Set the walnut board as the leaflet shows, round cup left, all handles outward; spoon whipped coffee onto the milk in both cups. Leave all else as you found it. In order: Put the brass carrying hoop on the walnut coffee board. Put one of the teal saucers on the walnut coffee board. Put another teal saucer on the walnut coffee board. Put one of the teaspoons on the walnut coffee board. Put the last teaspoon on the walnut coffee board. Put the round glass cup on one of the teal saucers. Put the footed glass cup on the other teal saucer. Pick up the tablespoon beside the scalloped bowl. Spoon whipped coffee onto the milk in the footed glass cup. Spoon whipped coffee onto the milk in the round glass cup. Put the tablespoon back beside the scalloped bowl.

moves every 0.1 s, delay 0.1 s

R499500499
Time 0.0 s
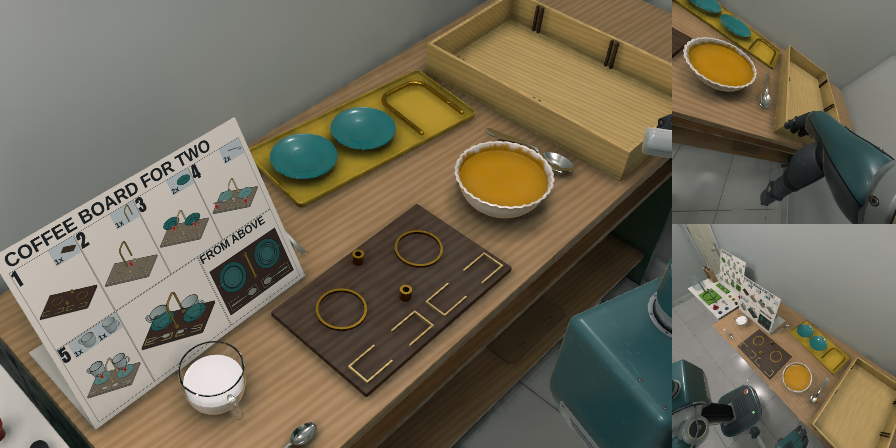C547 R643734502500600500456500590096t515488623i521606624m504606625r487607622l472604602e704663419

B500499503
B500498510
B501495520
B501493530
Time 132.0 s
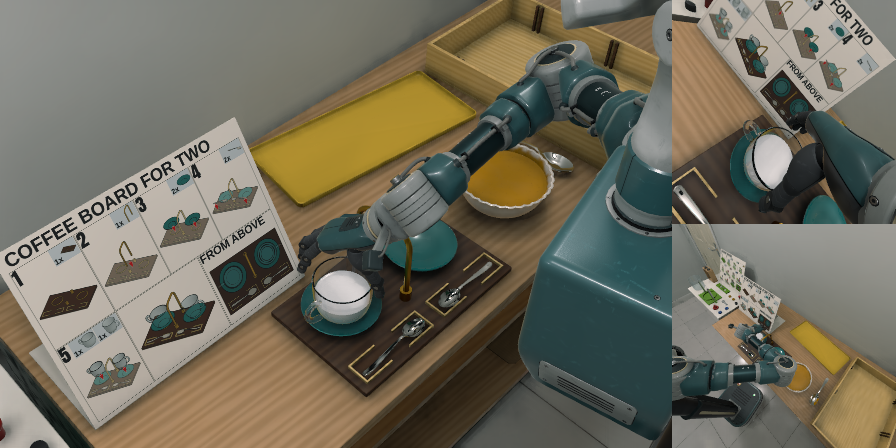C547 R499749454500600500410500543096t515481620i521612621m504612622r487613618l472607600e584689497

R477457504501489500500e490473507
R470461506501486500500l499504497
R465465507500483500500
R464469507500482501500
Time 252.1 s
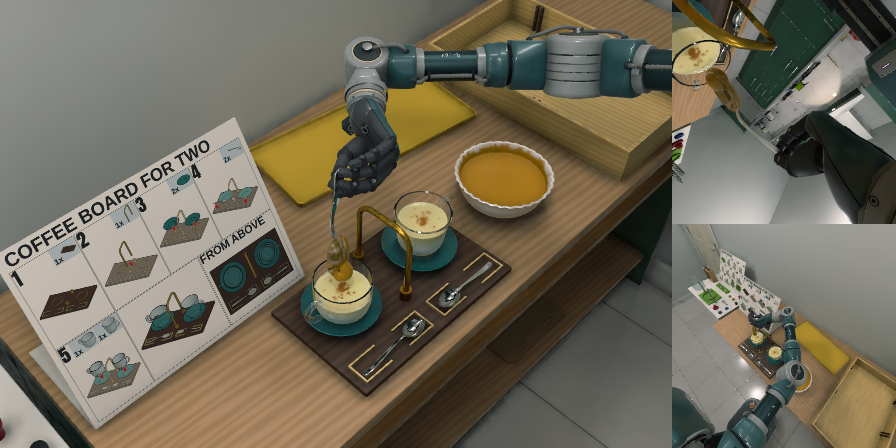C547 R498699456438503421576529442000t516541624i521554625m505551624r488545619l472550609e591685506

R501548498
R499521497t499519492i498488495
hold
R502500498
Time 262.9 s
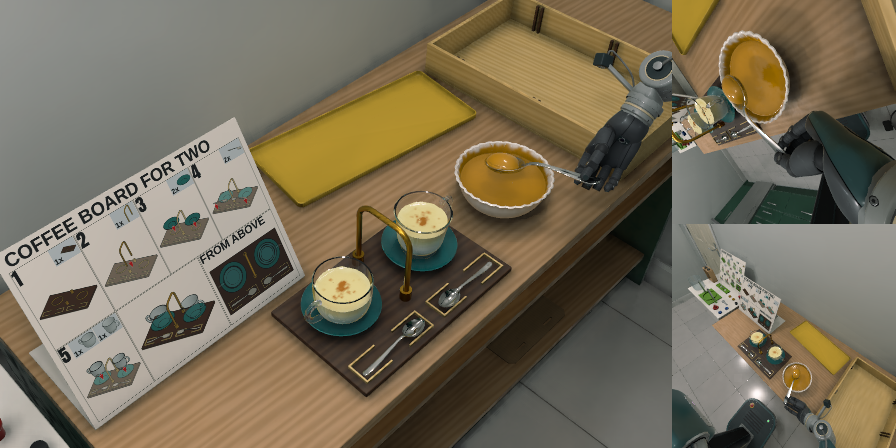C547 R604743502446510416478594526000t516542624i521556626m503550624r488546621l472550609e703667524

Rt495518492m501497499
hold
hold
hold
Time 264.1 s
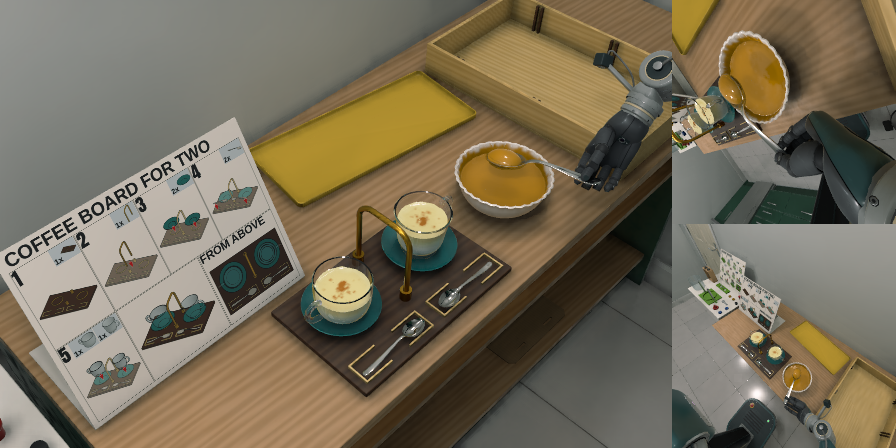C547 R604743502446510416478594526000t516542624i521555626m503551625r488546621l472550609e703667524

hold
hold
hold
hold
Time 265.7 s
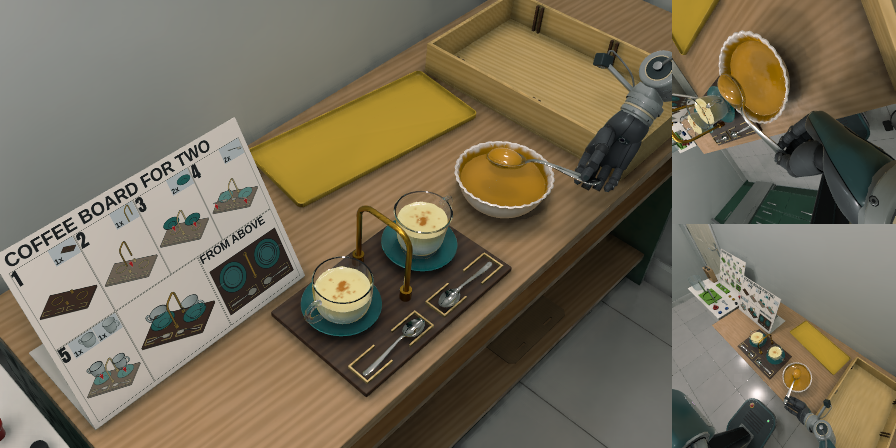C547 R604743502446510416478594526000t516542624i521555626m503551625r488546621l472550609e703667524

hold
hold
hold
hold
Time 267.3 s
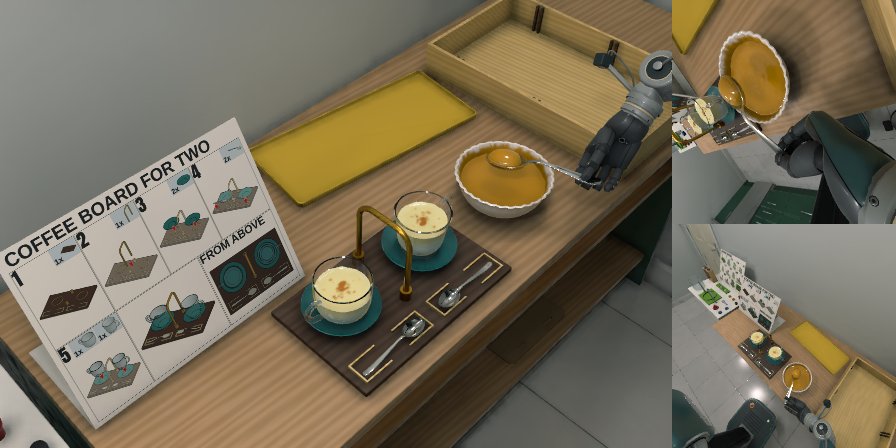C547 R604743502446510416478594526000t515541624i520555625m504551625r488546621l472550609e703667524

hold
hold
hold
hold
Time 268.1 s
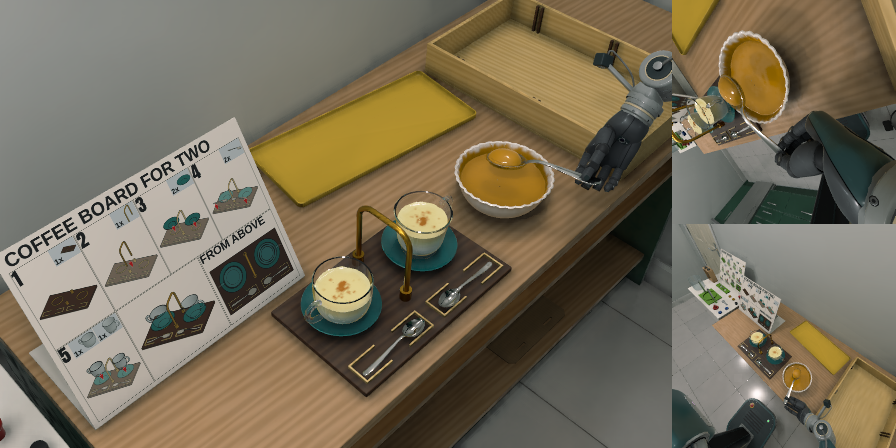C547 R604743502446510416478594526000t515541624i520555625m504551625r488546621l472550609e703667524

R500495499502500503500
R498491497504499506500
R489486488505499507500
R478482478503500505500
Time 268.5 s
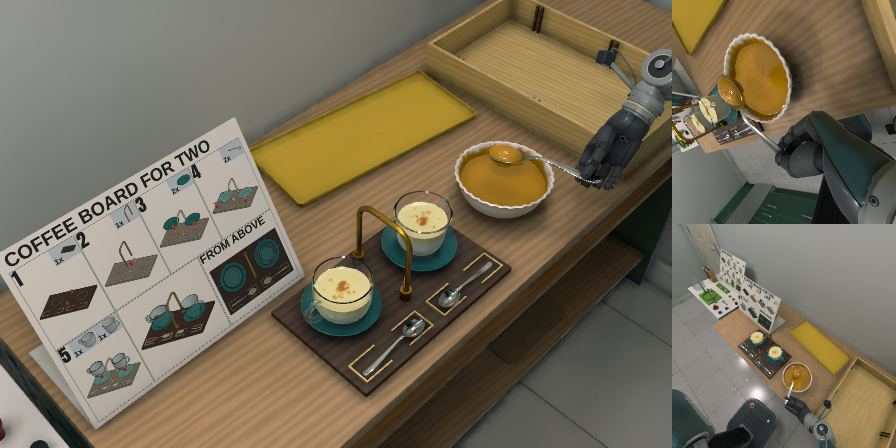C547 R603741502446510417474592528000t515541624i520555625m504551625r488546621l472550609e703666524

R469480470
R466480467
R465480467501500500500
R465480467
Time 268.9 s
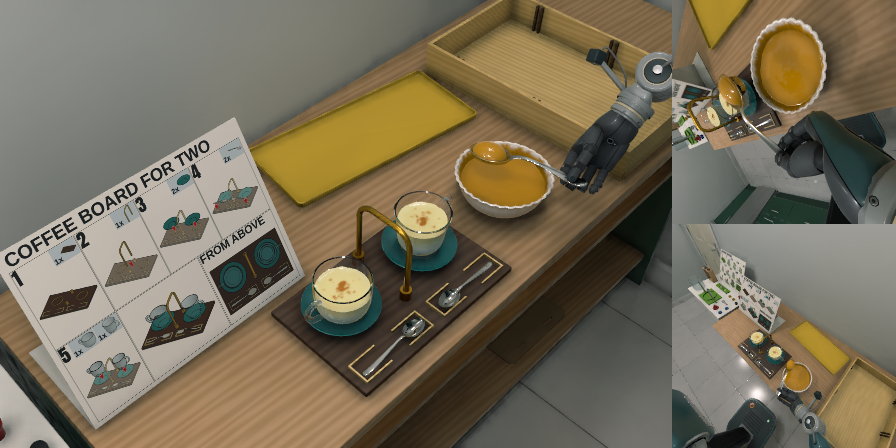C547 R594735494446510417470590530000t515541624i520555625m504551625r488546621l472550609e700669526

R465480467500501500500e473515512
R466480466e469516512
R465479467500502500500e466518511
R465480467e462523508
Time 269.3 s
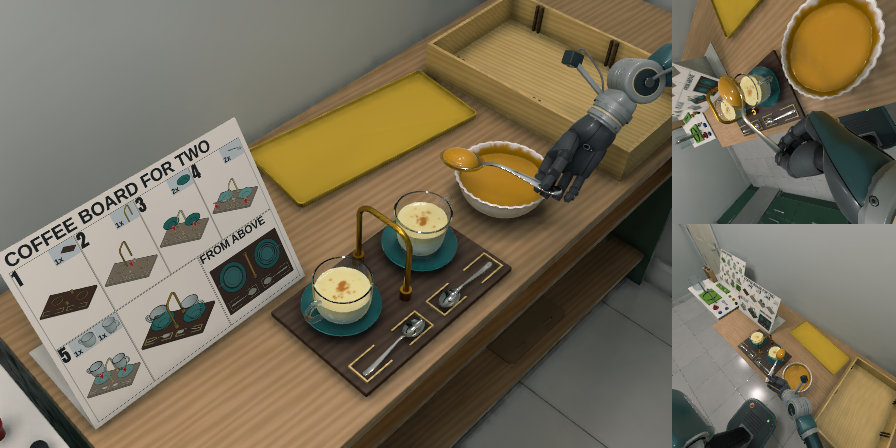C547 R578725479446510417470590530000t515541624i520555625m504551625r488546621l472550609e689677530

R465480467500502500500
R465482466500502500500
R465483466500502500500
R464484466500503500500
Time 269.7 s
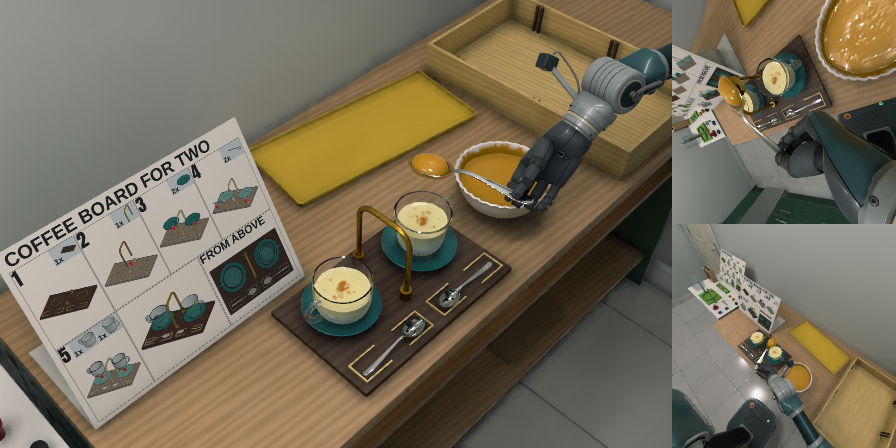C547 R563717466444510418471591531000t515541624i520555625m504551625r488546621l472550609e671687533

R464487466500503499500
R463491465500504499500
R464499464499504499500e445521484
R465507464499505499500
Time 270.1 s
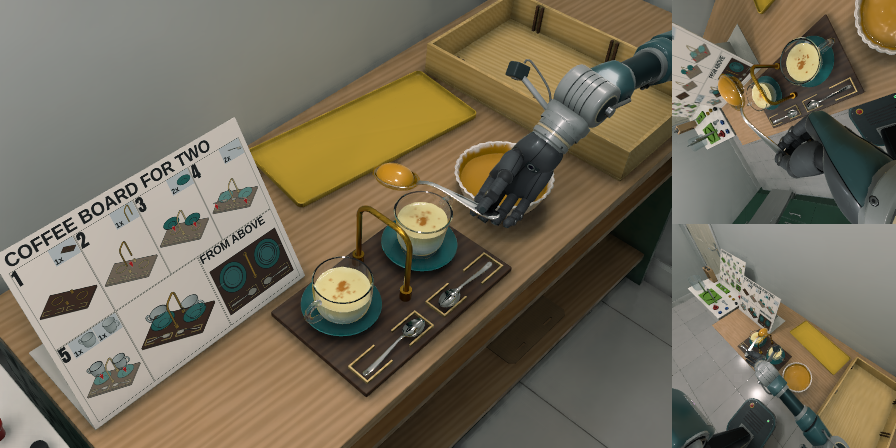C547 R548712452441510420473591532000t515541624i520555625m504551625r488546621l472550609e647697531

R467517466499506499500
R470525468499507499500
R475534471499507498500
R479537475499507498500
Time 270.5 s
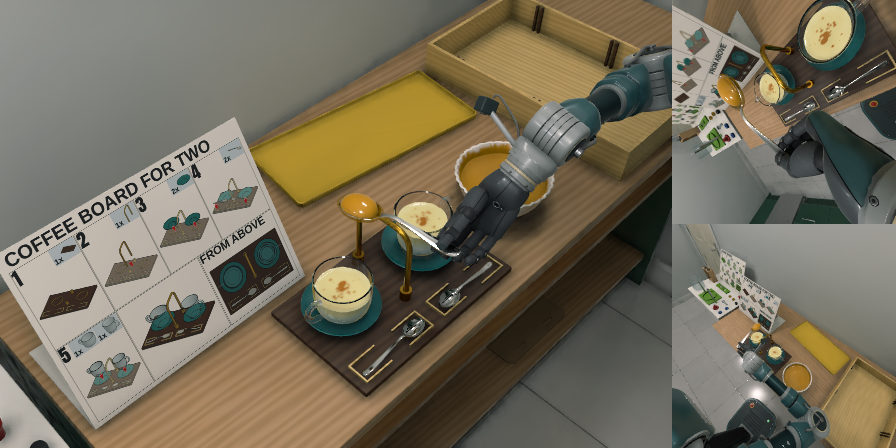C547 R533718438435510424477592532000t515541624i520555625m504551625r488546621l472550609e629708520

R483532481496506495500
R487522487493505493500
R491506495490503489500
R494493501489501487500
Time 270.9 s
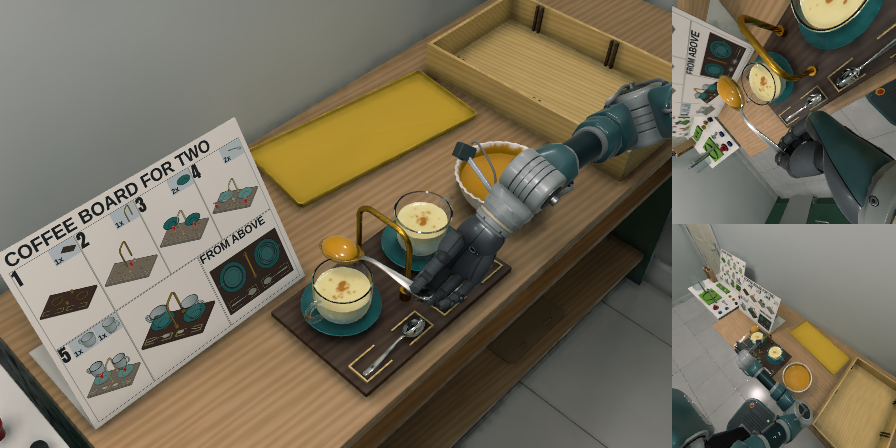C547 R525730431430510429485595528000t515541624i520555625m504551625r488546621l472550609e623717509

R495484504487500486500
R496485504487500486500i500483492m500494497
R495485504487499486500
R494486504487499486500
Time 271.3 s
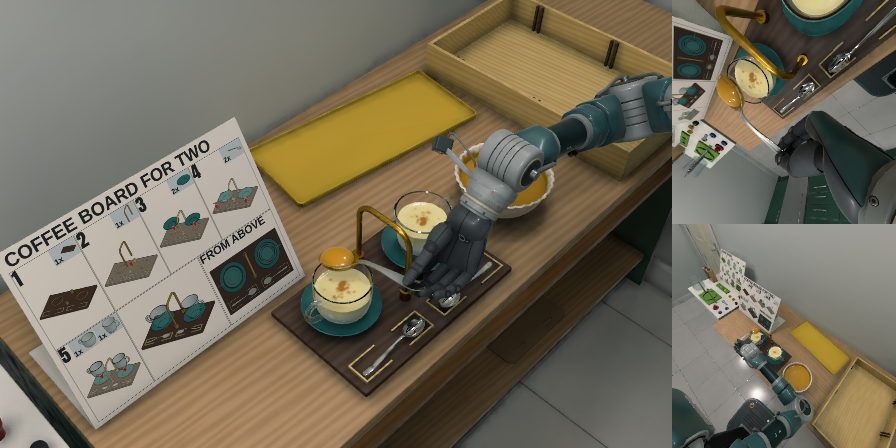C547 R523726432431511428505599510000t515541624i520554625m504551625r488546621l472550609e619713511

R492487506486500486500
R491488507486500486500
R491489508487500486500
R490489508487500487500
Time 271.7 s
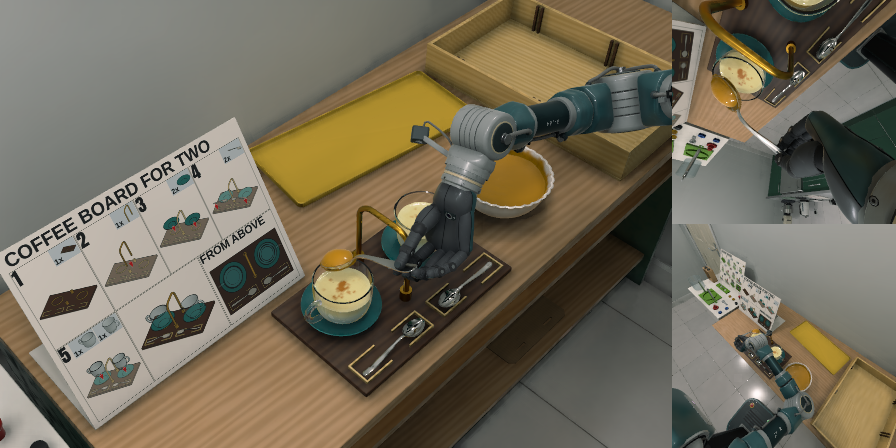C547 R520721435433510426525596490000t515541624i521554625m503550625r488546621l472550609e615710511

R489490509486500487500
R489490509486500486500
R488491510487500486500
R487491512487500486500
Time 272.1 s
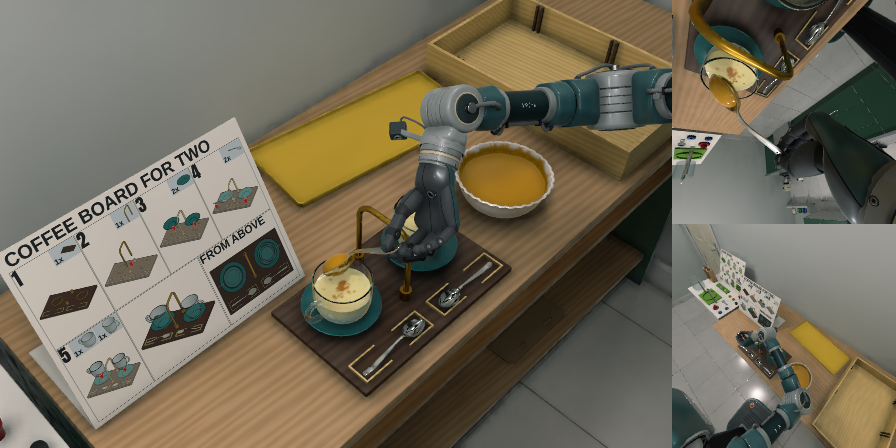C547 R515717439435508425543586472000t514541624i521554625m503550625r488546621l472550609e611708510

R486492512487500486500
R486492512487500486500
R485493513487500486500
R485494513486500486500
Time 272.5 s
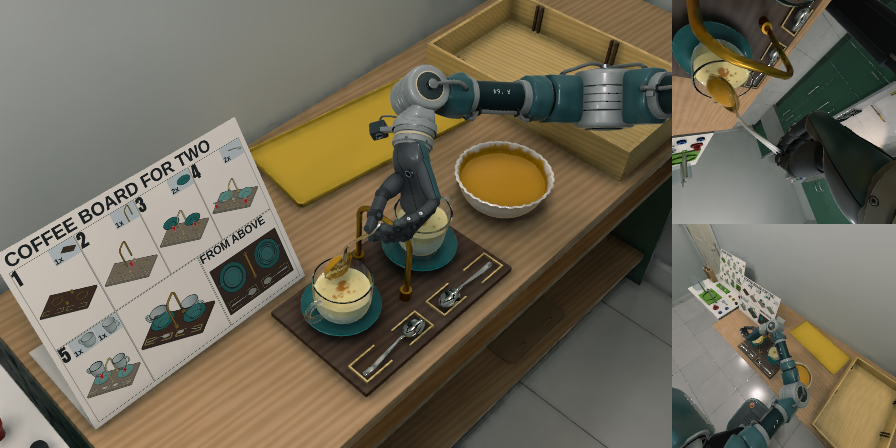C547 R510713445436507423559568457000t514541624i521553625m503551625r488547621l472550609e605705507

R484495514486500486500
R484497513487500487500
R485497512489500488500t497519492i499485493r500498499
R488498510490500489500
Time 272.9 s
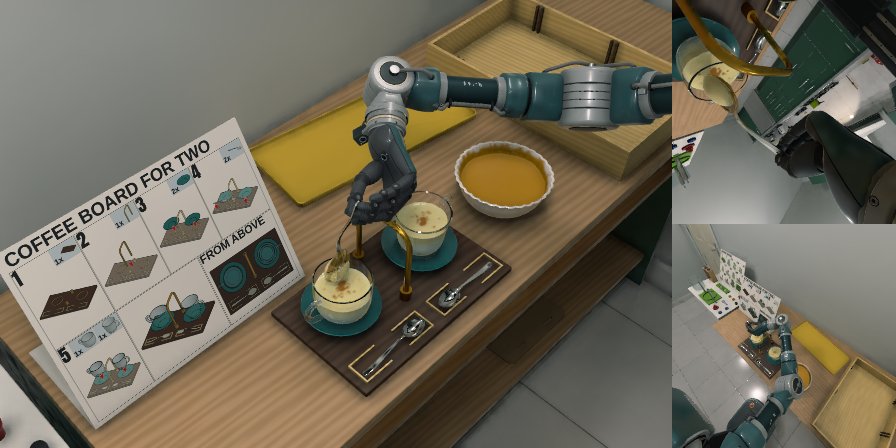C547 R503711451438504422571545446000t514540624i521553625m503551625r488547621l472550609e597701502

R491498507492500492500e484483492
R494499504495500495500
R498498502498500497500
hold
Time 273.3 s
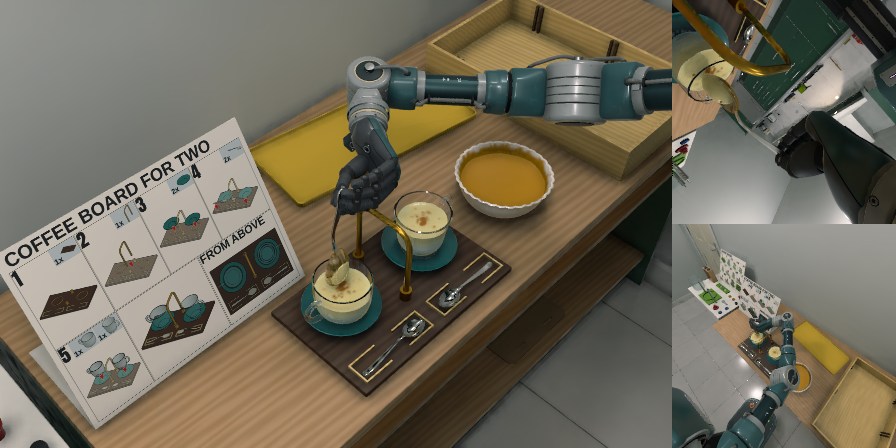C547 R499711455438503421576530442000t514540624i519553625m503551625r488546621l472550609e591696498

hold
hold
hold
hold
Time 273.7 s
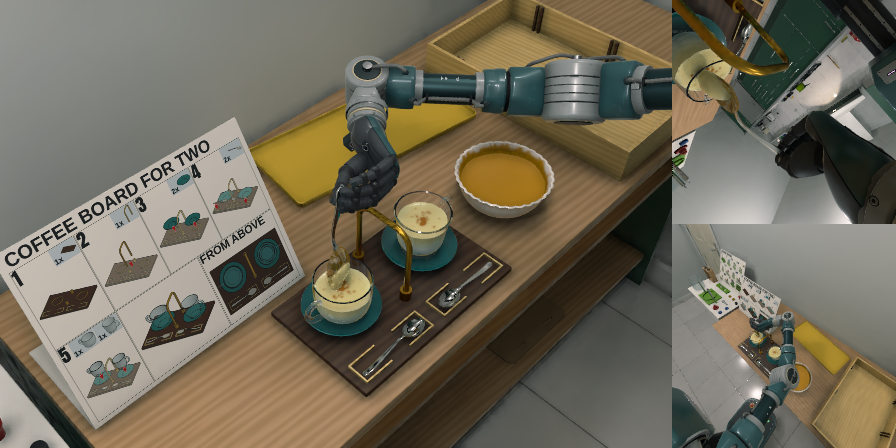C547 R499710455438503421576528442000t514540624i519553625m503551625r488546621l472550609e590695498

hold
hold
hold
hold
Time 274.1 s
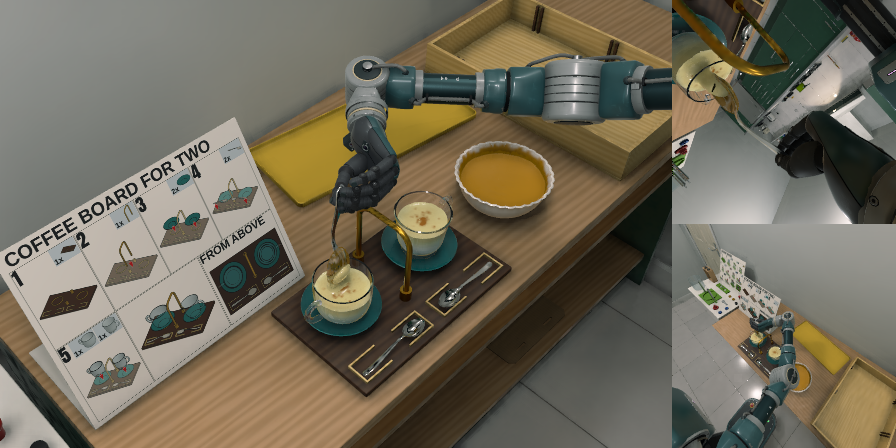C547 R499710455438503421576528442000t514540624i519553625m503551625r488546621l472550609e590695498

hold
hold
hold
hold
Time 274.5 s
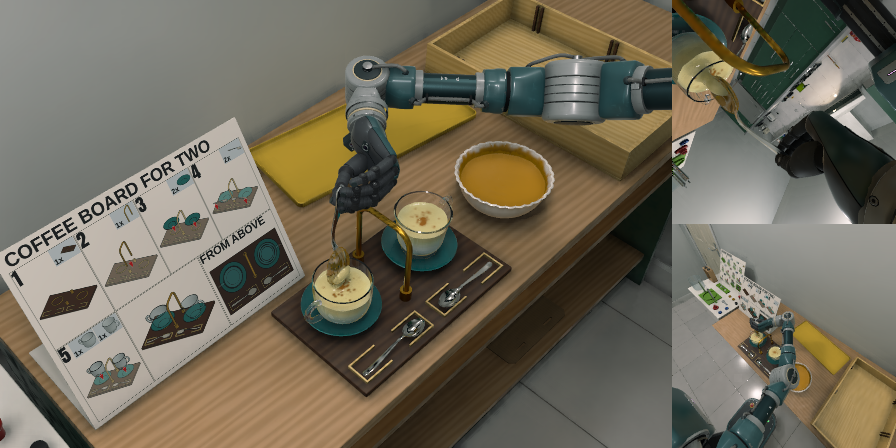C547 R499710456438503421576528442000t514540624i519553625m503551625r488546621l472550609e590695498

hold
hold
hold
hold
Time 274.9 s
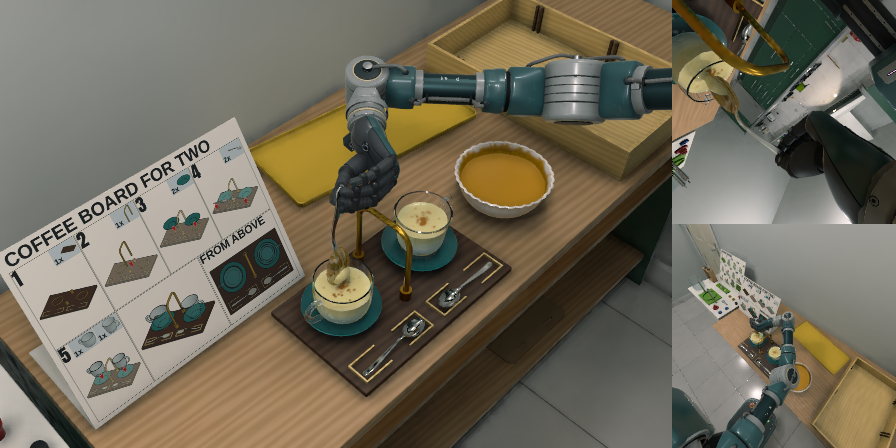C547 R499710456438503421576528442000t514540624i519553625m503551625r488546621l472550609e590695498

hold
hold
hold
hold
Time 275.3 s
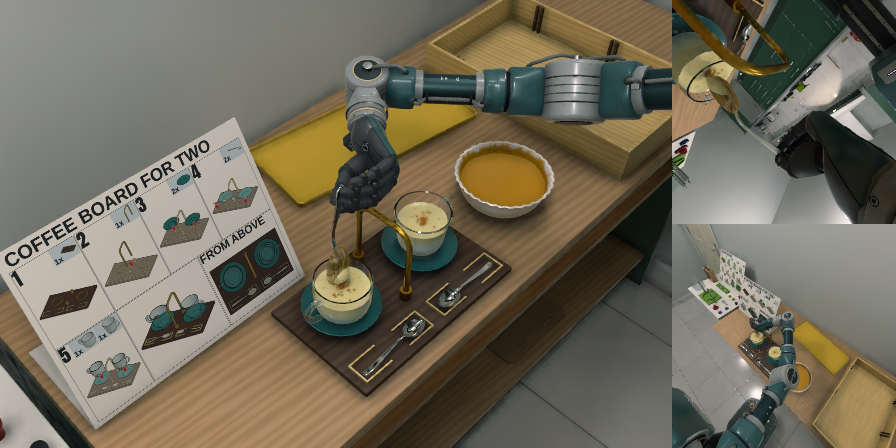C547 R499710456438503421576528442000t514540624i519553625m503551625r488546621l472550609e590695498

Rt498519492m502493496
R500492499
R500463499e500482513
R501447499
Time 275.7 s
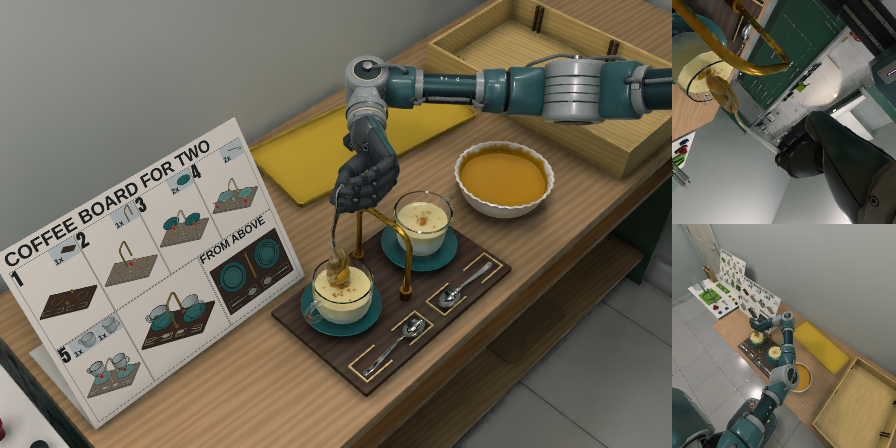C547 R499710456438503421576528442000t514540624i519553625m504551625r488546621l472550609e590695498

R502490498m500492495
R502534498e498507492
R500509498e499496500
R500465498
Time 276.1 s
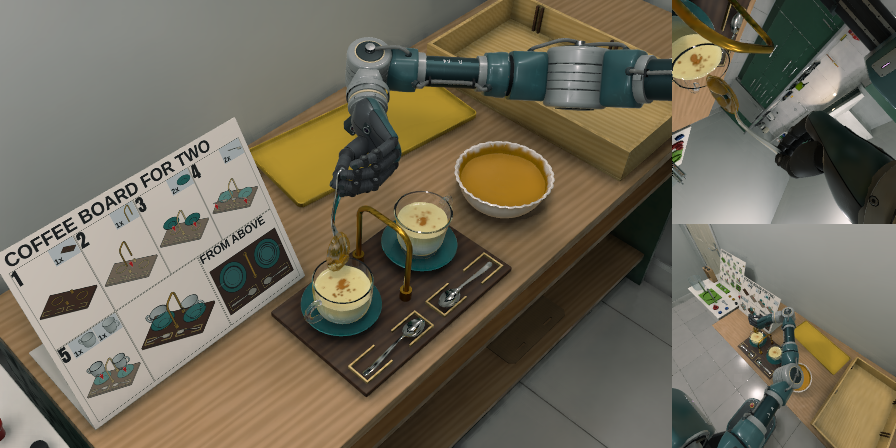C547 R499705456438503421576528442000t514540624i519553625m503551624r488546621l472550609e590692501

R502492498t499519492m501494496
R502535498
R500510499
R500466498
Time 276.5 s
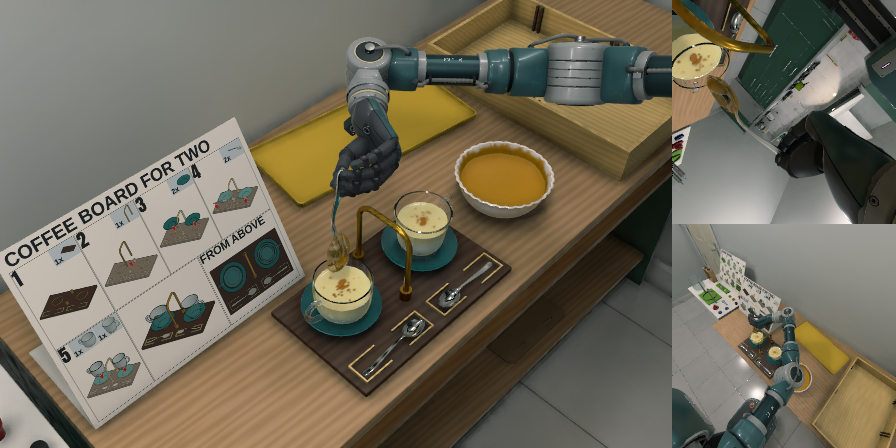C547 R499705456438503421576528441000t514540624i519553625m503551624r488546621l472550609e590691502

R502491498
R503535498
R500510499
R499466499
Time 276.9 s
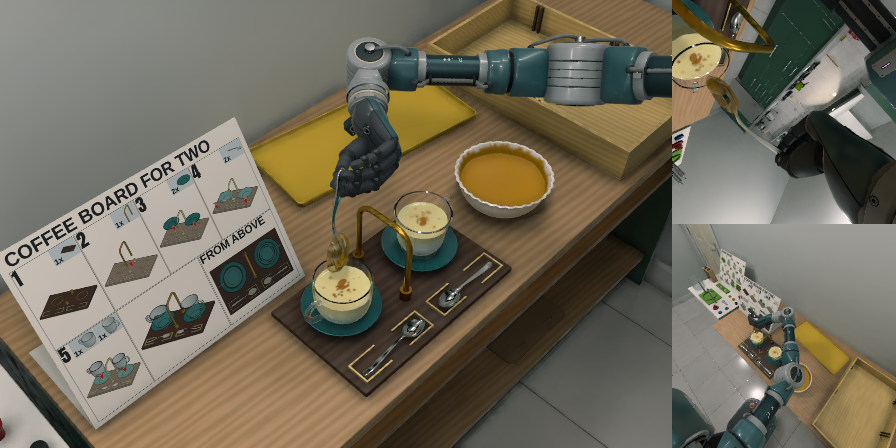C547 R499705456438503421576528441000t514540624i519553625m503551624r488546621l472550609e591691502

R501491498
R503542498
R501546498
R500518498
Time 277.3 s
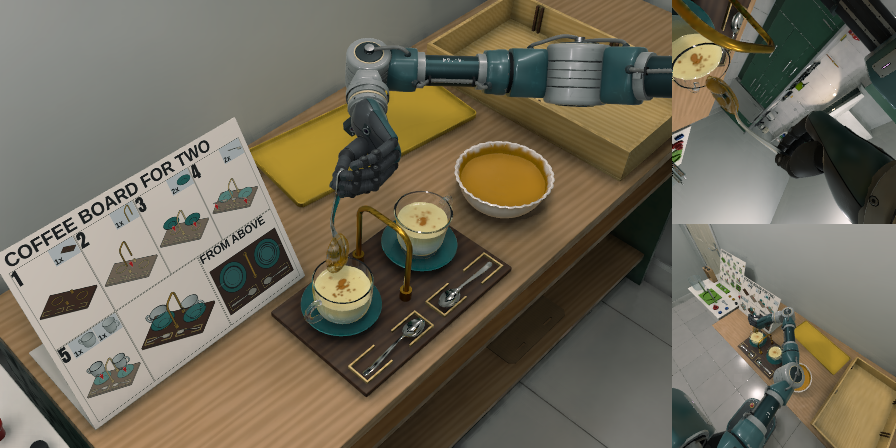C547 R499706456438503421576528442000t514540624i519553625m503551624r488546621l472550609e590691502

hold
Ri501486494m502494497
hold
hold
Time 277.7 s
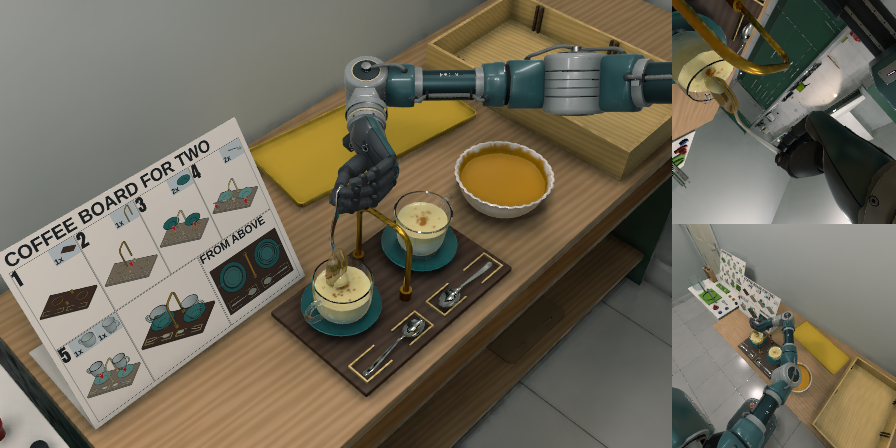C547 R499710455438503421576528442000t514540624i519553625m503551624r488546621l472550609e590693500

Ri499488495m501492496
hold
hold
hold
